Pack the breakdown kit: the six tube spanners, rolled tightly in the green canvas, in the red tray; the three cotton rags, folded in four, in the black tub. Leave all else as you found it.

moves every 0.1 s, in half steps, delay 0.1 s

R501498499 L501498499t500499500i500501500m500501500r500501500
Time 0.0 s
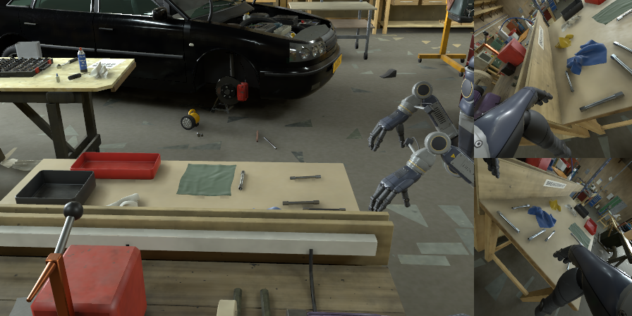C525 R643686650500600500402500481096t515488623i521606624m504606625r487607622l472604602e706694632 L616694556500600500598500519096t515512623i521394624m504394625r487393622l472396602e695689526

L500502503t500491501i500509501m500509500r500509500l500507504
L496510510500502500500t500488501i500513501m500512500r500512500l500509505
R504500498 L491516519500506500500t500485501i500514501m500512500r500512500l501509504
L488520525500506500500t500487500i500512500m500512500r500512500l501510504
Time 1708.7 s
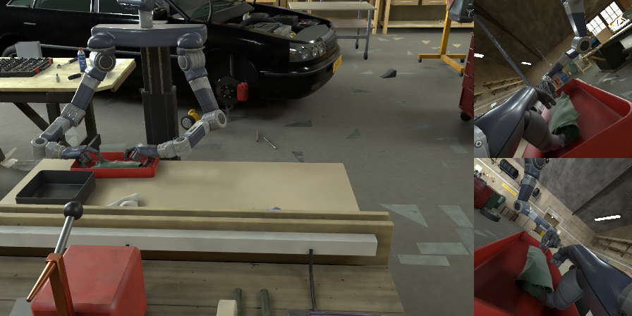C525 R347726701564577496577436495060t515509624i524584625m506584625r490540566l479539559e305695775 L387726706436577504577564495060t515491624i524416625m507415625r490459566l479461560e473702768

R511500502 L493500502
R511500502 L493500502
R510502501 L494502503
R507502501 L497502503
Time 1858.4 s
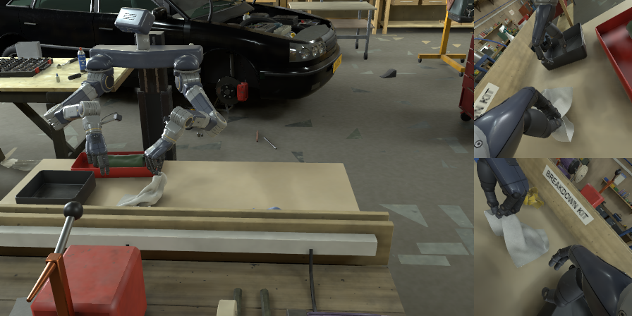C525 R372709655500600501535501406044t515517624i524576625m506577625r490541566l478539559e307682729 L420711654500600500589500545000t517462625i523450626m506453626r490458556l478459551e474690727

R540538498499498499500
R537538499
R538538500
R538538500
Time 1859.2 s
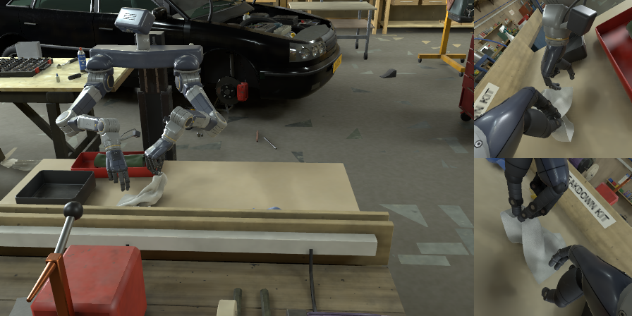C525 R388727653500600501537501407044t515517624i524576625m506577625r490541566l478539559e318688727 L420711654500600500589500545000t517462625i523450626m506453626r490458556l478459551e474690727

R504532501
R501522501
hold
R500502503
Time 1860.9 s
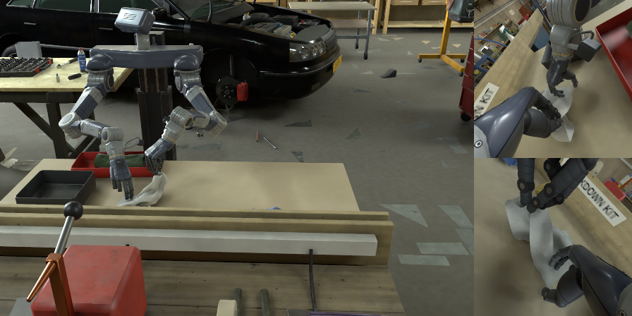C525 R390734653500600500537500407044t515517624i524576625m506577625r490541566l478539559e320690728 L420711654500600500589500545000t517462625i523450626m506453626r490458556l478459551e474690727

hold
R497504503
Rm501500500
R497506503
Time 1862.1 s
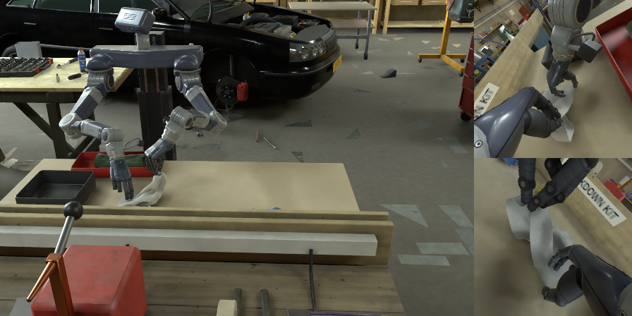C525 R390735653500600500537500407037t515520624i524572625m507573625r490541566l478539559e320691728 L420711654500600500589500545000t517462625i523450626m506453626r490458556l478459551e474690727

R499502501t500504500i500495500m500496501
Rt500504500i500495500m500496501
Rt500504500i500495500m500496500
R499502504t500504500i500495500m500495500
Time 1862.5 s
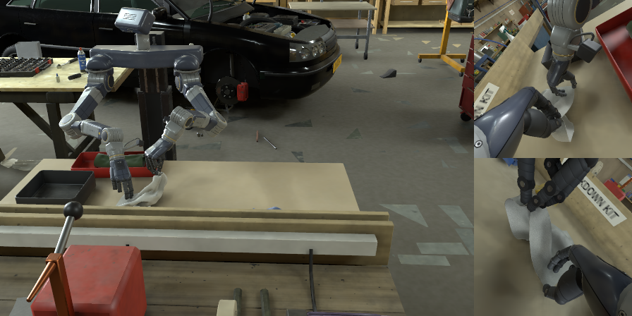C525 R390735653500600500537500407027t515525624i524567625m506568625r490541566l478539559e320691728 L420711654500600500589500545000t517462625i523450626m506453626r490458556l478459551e474690727

Rt500505500i500495500m500495500
Rt500505500i500495500m500496500
Rt500505500i500495500m500496500
Rt500505500i500495500m500496500
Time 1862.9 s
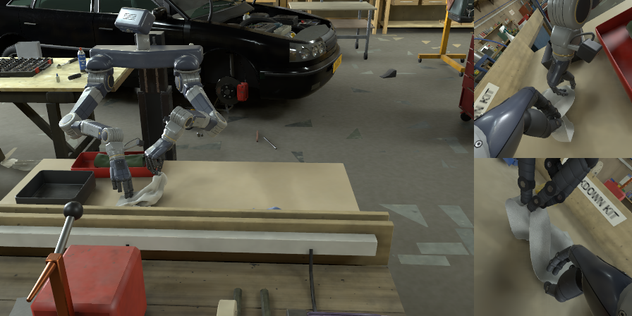C525 R390735653500600500537500407016t515530625i524561625m506562625r490541566l478539559e320691728 L420711654500600500589500545000t517462625i523450626m506453626r490458556l478459551e474690727

Rt500505500i500495500m500496500
R497504503t500505500i499495500m500496500
Rt500505500i499495500m500496500
Rt500505500i500495500m500496500
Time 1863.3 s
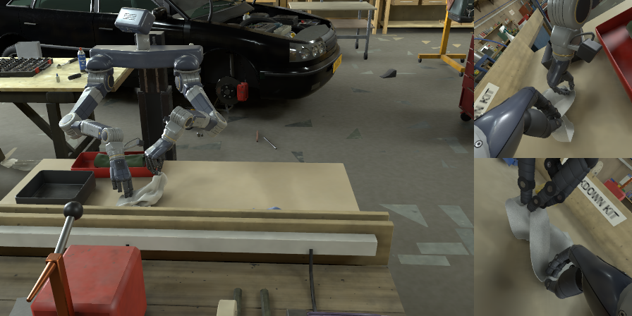C525 R390734653500600500537500407005t515536625i524555626m506557625r490541566l478539559e320691728 L420711654500600500589500545000t517462625i523450626m506453626r490458556l478459551e474690727

Rt500505500i500495500m500495501
Rt500506500i500494499m500495500
R500504503t500508499m500497499
Rt500509497m500496498
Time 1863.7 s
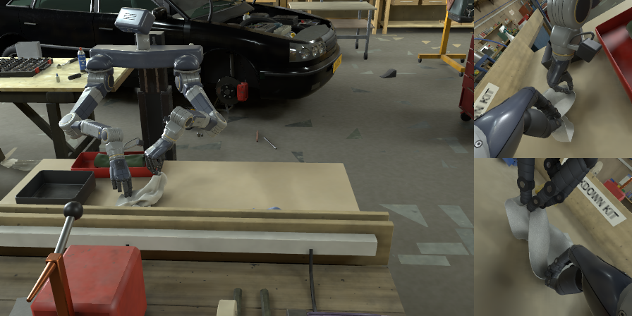C525 R390734653500600500537500407000t515538626i525550626m507554626r490541566l478539559e320690728 L420711654500600500589500545000t517462625i523450626m506453626r490458556l478459551e474690727

Rt501520493i497491497m499491496r500500498l501500498
R499504501t503529487i495486494m498486493r500500497
Rt504532485i494485493m498485492l501500497
R497502503r500500497
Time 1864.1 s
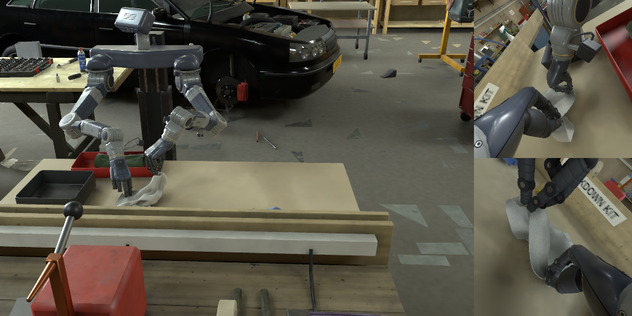C525 R390734653500600500537500407000t514541625i526547625m504552625r490541564l479539557e320690728 L420711654500600500589500545000t517462625i523450626m506453626r490458556l478459551e474690727

Ri494489495r500500497l501500498
Rl500501498
R500502503r500500497l500500498
R500504503l500500498
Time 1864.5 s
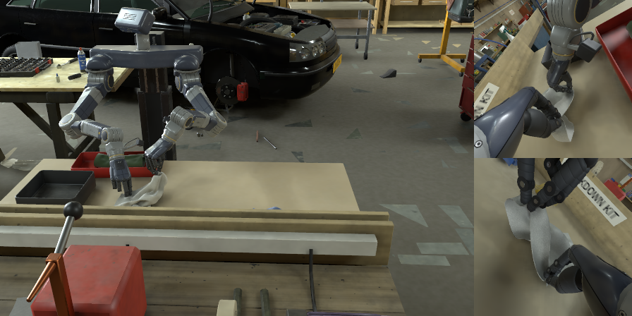C525 R390734653500600500537500407000t515542625i525546624m507552625r490540560l479540554e320691728 L420711654500600500589500545000t517462625i523450626m506453626r490458556l478459551e474690727

Rr500501497l500501498
Rl500501498
Rr500501498
Rr500501498l500501499
Rl500501499
Rr500501499
Rr500501499
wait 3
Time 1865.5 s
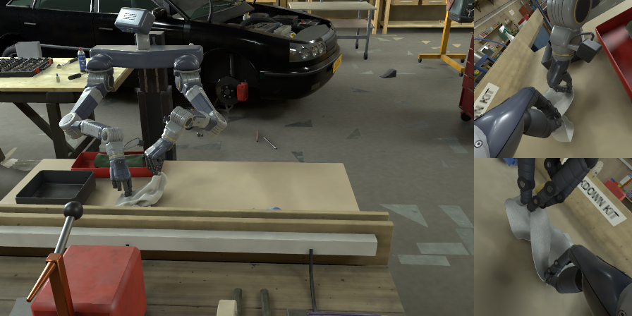C525 R390734653500600500537500407000t515542625i525546624m507552625r490543556l478542551e320691728 L420711654500600500589500545000t517462625i523450626m506453626r490458556l478459551e474690727

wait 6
R499492504 L503490503
R497476506 L506480505500498500500
R496458504499498501500 L509470505500496500500
R495448506499496501500 L510464507500494500500
R495444509 L510462507500494500500
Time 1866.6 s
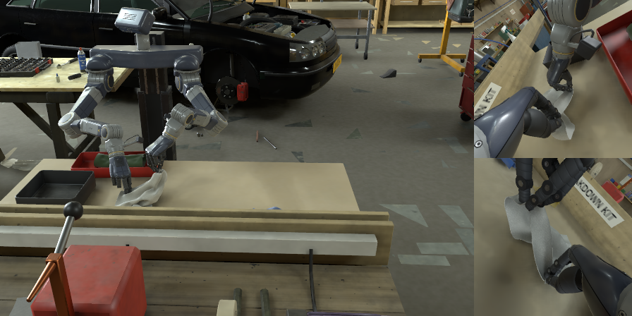C525 R389728653499600500538500408000t515542625i525546624m508552625r490543556l478542551e319688727 L422706655500600500588500547000t517462625i523450626m506453626r490458556l478459551e475688727

R495444509501498499500 L510464507500494500500
R496444507500496500500e494472492 L510464507
R496446507500496500500e495470490 L510464507500496500500
R498446509500496500500e497472492 L510464507500494500500
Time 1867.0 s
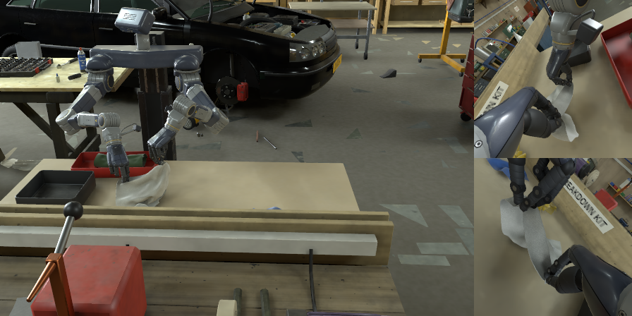C525 R388716654499600500540500408000t515542625i525546624m508552625r490543556l478542551e317682726 L424698656500600500587500550000t517462625i523450626m506453626r490458556l478459551e477684726

R498446509 L512466508
R500446508500496500500 L513466507499496499500
R502446510500494500500 L513466507499496499500e511476497
R502446513t504530486m497486492 L513466507500496500500
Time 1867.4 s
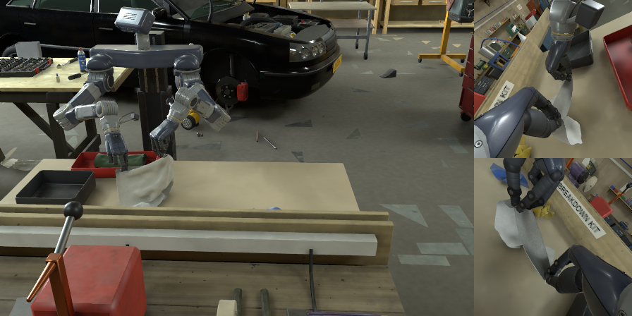C525 R388705656500600500543500410000t515542625i525546624m508552625r490543556l478542551e317677724 L427691657500600500585500553000t517462625i523450626m506453626r490458556l478459551e479681726

R503446514500496500500 L513466507500496500500
R505446513500494500500 L513468507500496500500
R505446513500494500500i494489495 L513468507500496500500
R502446513500496500500e504468493 L513468507
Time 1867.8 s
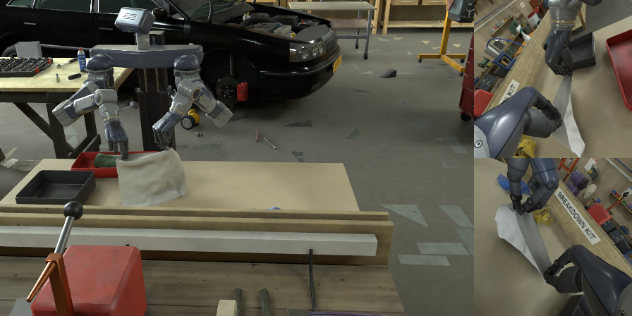C525 R389693658500600500546500411000t516542625i525546624m509552625r490543556l478542551e318672723 L430684658500600500583500556000t517462625i523450626m506453626r490458556l478459551e481677726

R502448513500496500500e504464493 L513466507500496500500
R502448513500496500500 L512466508
R505446513500494500500 L512468508500496500500
R503450511500494500500 L513470507
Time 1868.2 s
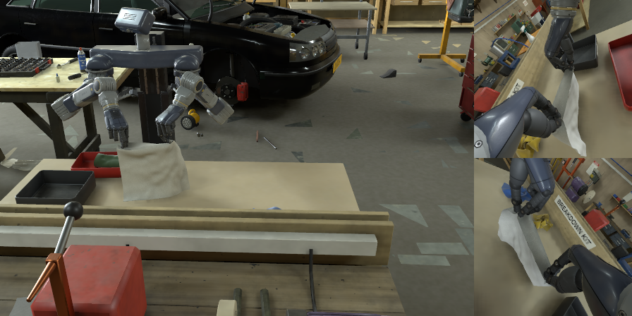C525 R390682661500600500549500413000t516542625i526546624m509552625r490543556l478542551e318665721 L433677659500600500582500558000t517462625i523450626m506452626r490458556l478459551e482673726

R502454510500496500500 L512472505500498500500
R502466510 L509478505500498500500
R500476508500498500500 L504486504
L502492504
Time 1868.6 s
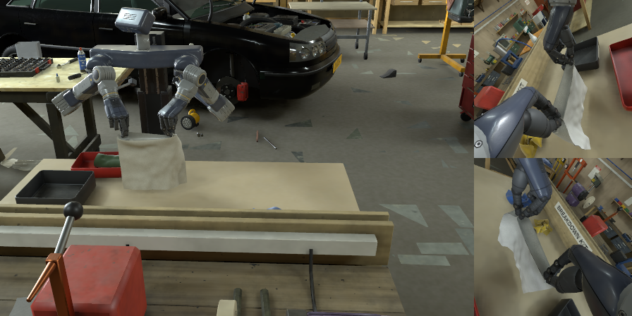C525 R391673662500600500552500414000t515542625i526546624m509552625r490543556l478542551e320660721 L435672659499600500581501559000t517461625i523450626m506453626r490458556l478459551e483670726

R497496503
R499498501
hold
hold
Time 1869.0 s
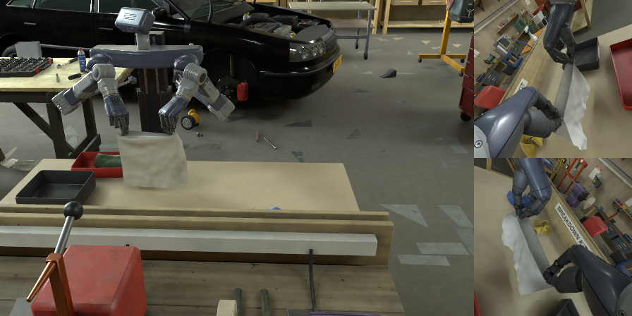C525 R391672662499600500552500415000t515542625i526546624m509552625r490543556l478542551e320660721 L436672660499600500581500559000t517461625i523450626m506453626r490458556l478459551e483670726

hold
hold
hold
hold
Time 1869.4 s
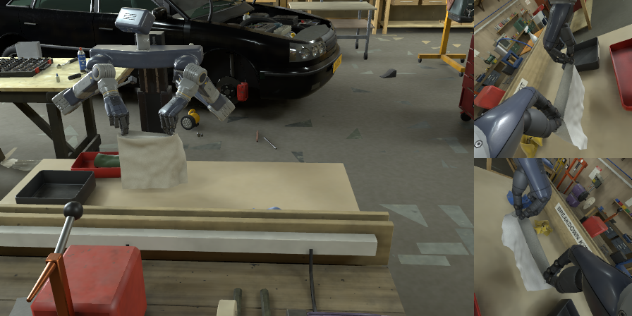C525 R391672662499600500552500415000t515542625i526546624m509552625r490543556l478542551e320660721 L436672660499600500581500559000t517461625i523450626m506453626r490458556l478459551e483670726

hold
hold
hold
hold
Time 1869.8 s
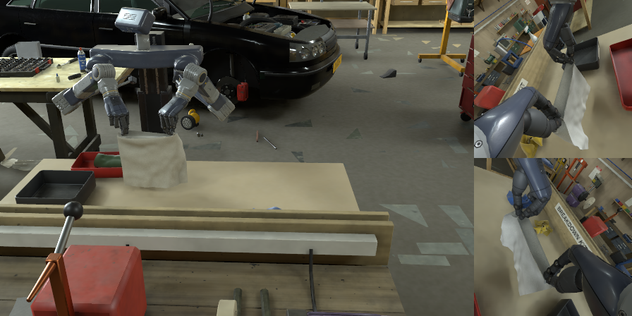C525 R391672662499600500552500415000t515542625i526546624m509552625r490543556l478542551e320660721 L436672660499600500581500559000t517461625i523450626m506453626r490458556l478459551e483670726

hold
hold
hold
hold
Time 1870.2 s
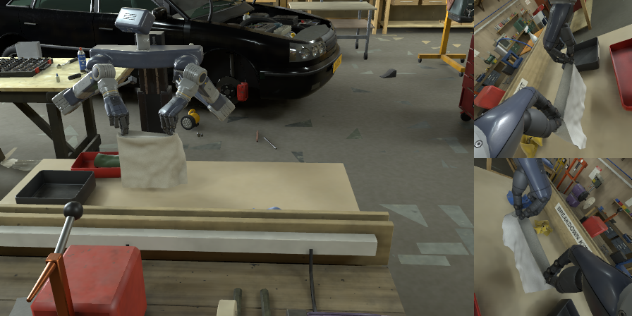C525 R391672662499600500552500415000t515541625i526546624m508551625r490543556l478542551e320660721 L436672660499600500581500559000t517461625i523450626m506453626r490458556l478459551e483670726

hold
hold
hold
hold
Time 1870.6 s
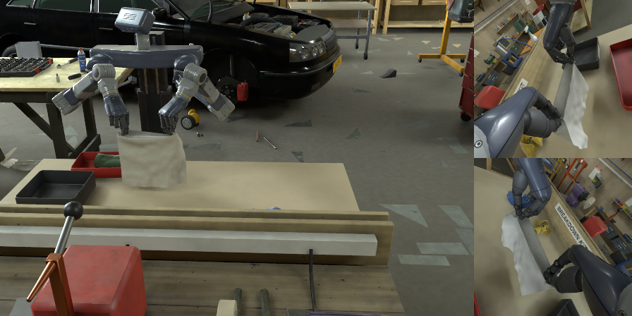C525 R391672662499600500552500415000t515541625i526546624m508551625r490543556l478542551e320660721 L436672660499600500581500559000t517461624i523450626m506453626r490458556l478459551e483670726

hold
hold
hold
hold
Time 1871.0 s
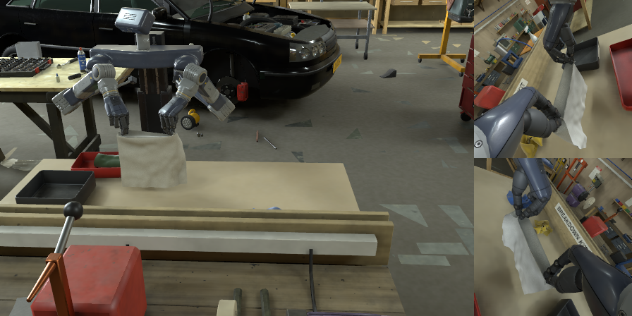C525 R391672662499600500552500415000t515541625i526546624m508551625r490543556l478542551e320660721 L436672660499600500581500559000t517461624i523450626m506453626r490458556l478459551e483670726

hold
hold
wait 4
L499498501
R497490503e499490501 L499490501e500488500
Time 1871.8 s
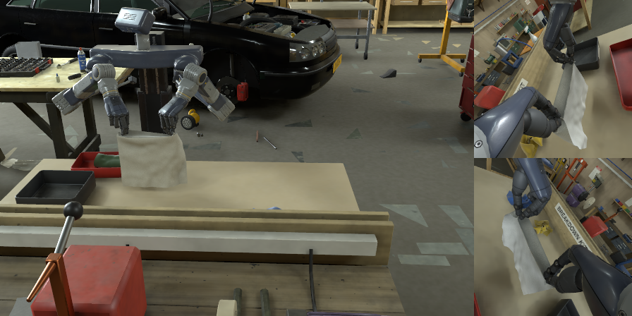C525 R391672662499600500552500415000t515541625i526546624m508551625r490543556l478542551e320660721 L436672660499600500581500559000t517461624i523450626m506453626r490458556l478459551e483670726

R497474503e499474501 L499474501e500472500
R499458504e500460500 L499458504e500458500
R499450504e503452500 L499448504e499452499
R500446503e504452498 L499444504e496450496
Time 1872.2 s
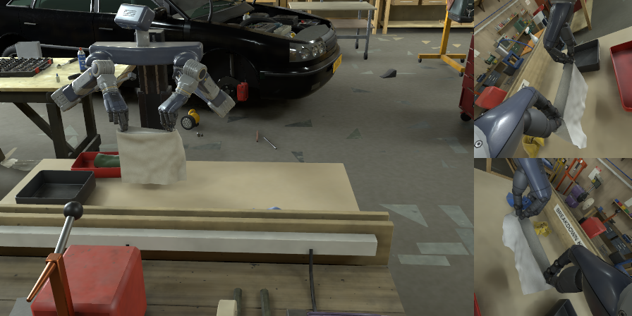C525 R391666662500600500552500415000t515541625i526546624m508551625r490543556l478542551e320652721 L436665659500600500581500559000t517461624i523450626m506453626r490458556l478459551e483662726

R499450501e504456498 L497450503e496452496
R499458501e500460500 L499458501e499458499
R497470503e499468501 L499470501e499466499
Re497484500 Le499482501
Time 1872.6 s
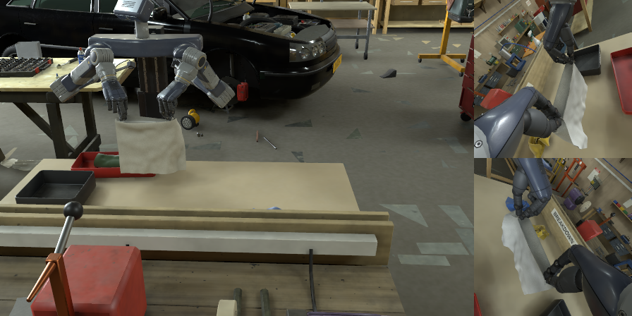C525 R391655662499600500552500415000t515541625i526546624m508551625r490543556l478542551e320643721 L436654659499600500581500559000t517461624i523450626m506453626r490458556l478459551e483653725

R497496503
hold
R499498501
hold
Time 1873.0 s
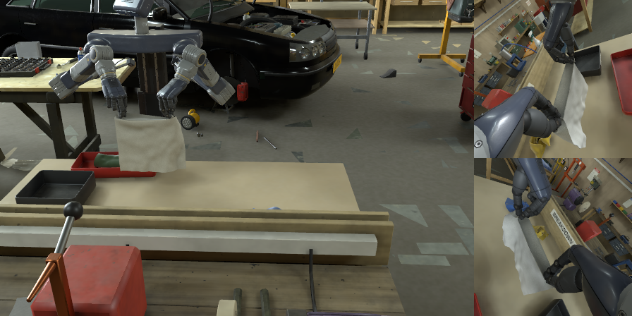C525 R391655662499600500552500415000t515541625i526546624m508551625r490543556l478542551e320642721 L436655659499600500581500559000t518461624i523450626m506453626r490458556l478459551e483652726

hold
B500502500
B499508500
B497519500
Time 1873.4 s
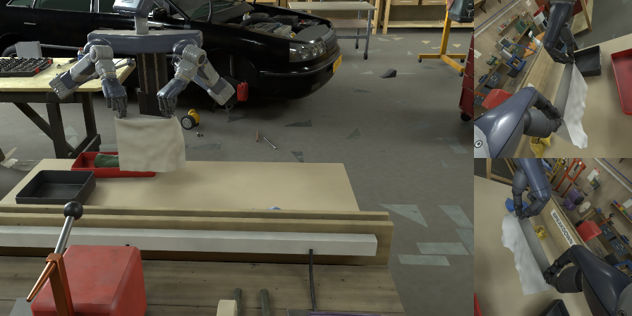C525 R392655662500600500552500415000t515541625i526546624m508551625r490543556l478542551e321642721 L436654659500600500581500559000t517461624i523450626m506453626r490458556l478459551e485652726

B495530500
B494540500
B493548501
B492555501
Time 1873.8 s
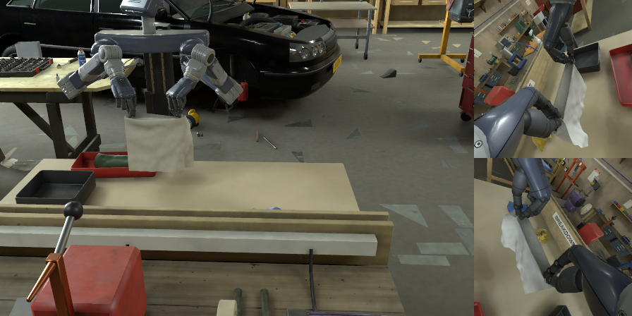C525 R405655664500600500552500415000t515541625i526546624m508551625r490543556l478542551e338642722 L450654661500600500581500559000t517461624i523450626m506453626r490458556l478459551e501652728

B491558500
B491559500
B491559500
B492557500
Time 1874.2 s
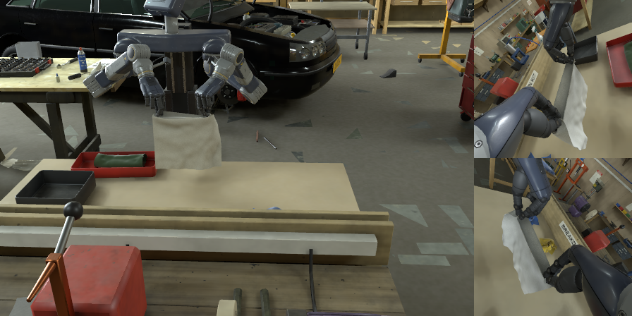C525 R432655666499600500552500415000t515541625i526546624m508551625r490543556l478542551e364642725 L477654663499600500581500559000t517461624i523450626m506453626r490458556l478459551e527652730

B493551500
B493544501
B494536501
B496526500
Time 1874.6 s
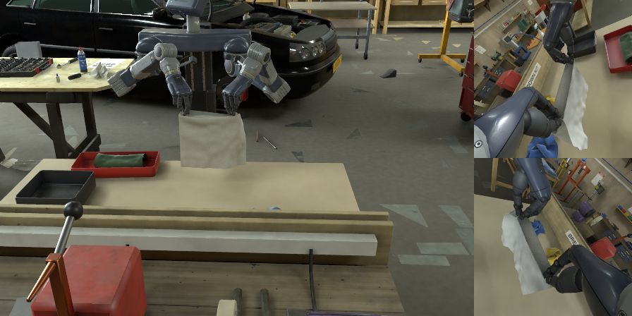C525 R455655668499600500552501415000t515541625i526546624m508551625r490543556l478542551e384642727 L499655665499600500580501559000t518461624i523450626m506453626r490458556l478459551e547652732

B498515500
hold
hold
hold
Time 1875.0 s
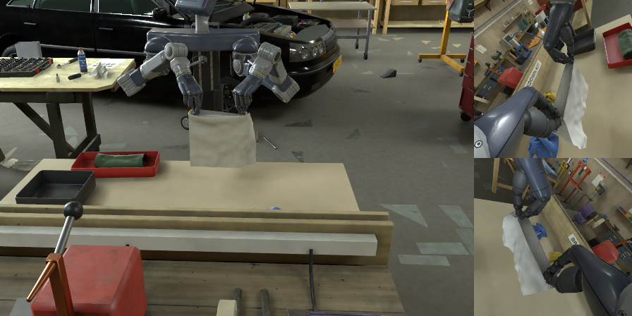C525 R460655669499600500552500415000t515541625i526546624m508551625r490543556l478542551e388642727 L504654666499600500580501559000t518461624i523450626m506453626r490458556l478459551e551652732

hold
hold
L504498504
hold
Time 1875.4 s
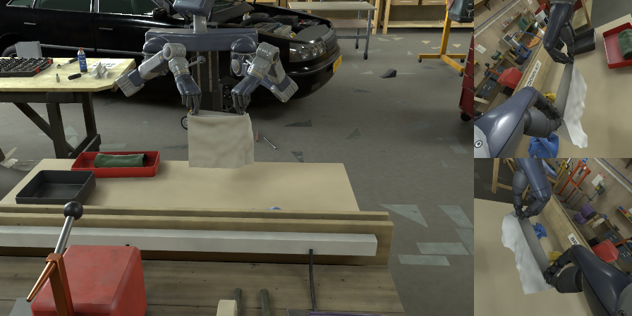C525 R459655669499600500552500415000t515541625i526546624m508551625r490543556l478542551e388642727 L504654666499600500580500559000t518461624i523450626m506453626r490458556l478459551e551652732

hold
hold
hold
hold
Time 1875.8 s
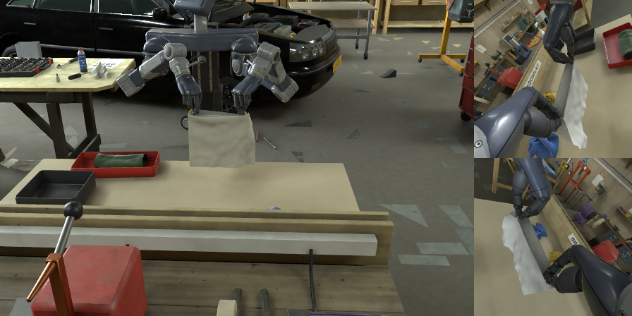C525 R459655668499600500552500415000t515541625i526546624m508551625r490543556l478542551e388642727 L504654666499600500580500559000t518461624i523450626m506453626r490458556l478459551e551652732

hold
hold
hold
hold
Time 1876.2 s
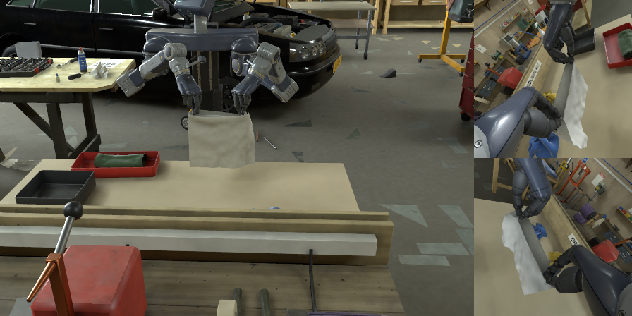C525 R459655669499600500552500415000t515541625i526546624m508551625r490543556l478542551e388642727 L504654666499600500580500559000t518461624i523450626m506453626r490458556l478459551e551652732

hold
hold
hold
hold
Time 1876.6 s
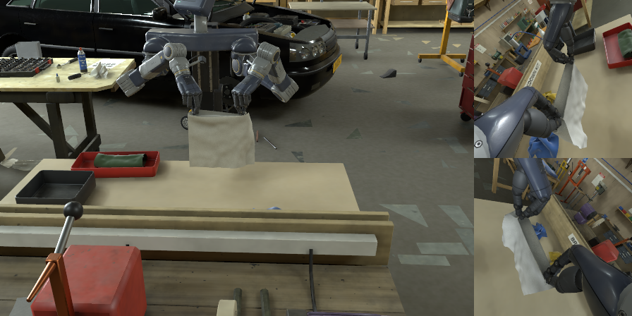C525 R459655669499600500552500415000t515541625i526546624m508551625r490543556l478542551e388642727 L504654666499600500580500559000t518461624i523450626m506453626r490458556l478459551e551652732

hold
R486502495 L487504493
R473508486 L473508486
R461514475 L459512476
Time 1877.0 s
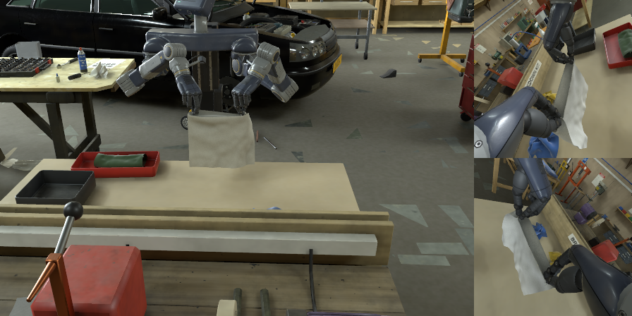C525 R458655667499600500552500415000t515541625i526546624m508551625r490543556l478542551e387643727 L502655665499600500580501559000t518461624i523450626m506453626r490458556l478459551e549652731

R454516471 L454514471
R451514468 L451516468
R451514468 L449516469
R452514469 L451516471
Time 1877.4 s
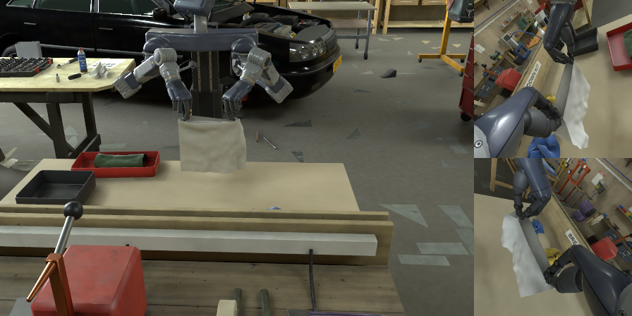C525 R448659660500600500552500415000t515541625i526546624m508551625r490543556l478542551e383645728 L492659658500600500580500559000t518461624i523450626m506453626r490458556l478459551e542651727

R454516471 L452516469
R451516471 L452516469
R451516468 L452516469
R452514469e492498503 L452516469499500499500
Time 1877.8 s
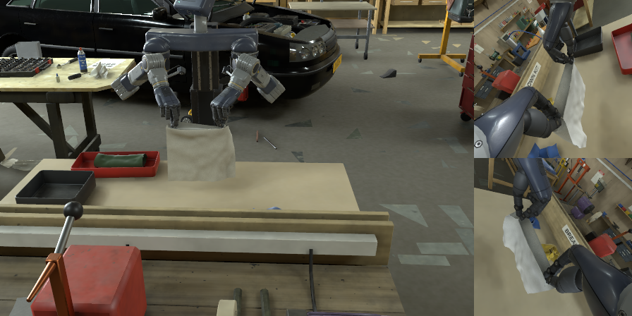C525 R437663653500600500552500415000t515541625i526546624m508551625r490543556l478542551e381647729 L482662650500600500580500559000t518461624i523450626m506453626r490458556l478459551e532649723

R454516471e490496505 L454518471
R458524478499500499500e492506503 L457528479
R466536487 L464536489
R480546506 L482546508
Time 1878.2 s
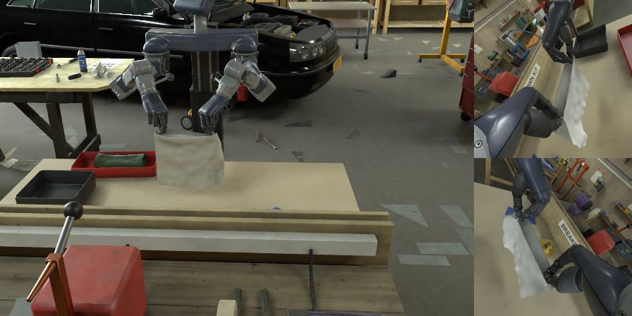C525 R428668647500600500553500415000t515541625i526546624m508551625r490543556l478542551e378649731 L472668644500600500581500559000t518461624i523450626m506453626r490458556l478459551e524649721

R495550526 L498550526e523542510
R504546539 L504546539
R506540546 L505540548
R505538551 L503536549
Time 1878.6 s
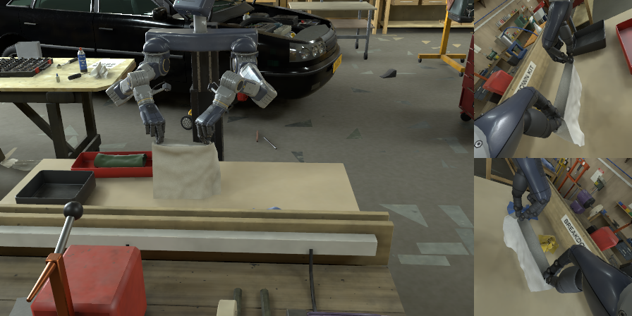C525 R427678652500600500553500415000t515541625i526546624m508551625r490543556l478542551e372658735 L471678650500600500581500559000t518461624i523450626m506453626r490458556l478459551e531659725

R502538551 L503536549
R502538548 L503538549
R503538547 L502540548
R503540547 L503540547
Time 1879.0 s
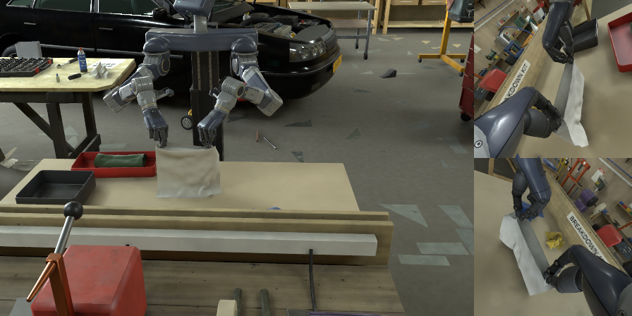C525 R427687662500600499552499415000t515541625i526546624m508551625r490543556l478542551e367668741 L471687660500600500580500559000t518461624i523450626m506453626r490458556l478459551e536670730

R503540547e483530528 L503540547
R503540547 L503540547
R502540548 L503542547
R500542547 L503542547e517534532
